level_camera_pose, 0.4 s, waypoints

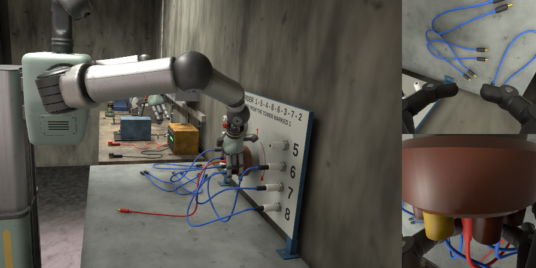R 121 394 1208, -5 88 48, 33 46 -82, 10, tips 0 -15 128, 23 77 145, 0 12 131, -23 77 145. L -176 348 1623, 28 92 -28, -25 35 91, 24, tips 0 22 129, 23 -102 129, 0 -20 130, -23 -101 131. Base. Camera 602, 1 23 97, 100 -6 0
R530598552495588548533546418010t500500500i500500500m500500500r500500500 L456587656528592472475535591024t500500500i500500500m500500500r500500500 B500500500

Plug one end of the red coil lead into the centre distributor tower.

R530599552494588547533546418016t500496500i500503499m500504500r500503499 L456587656528592473475535591024r500497497
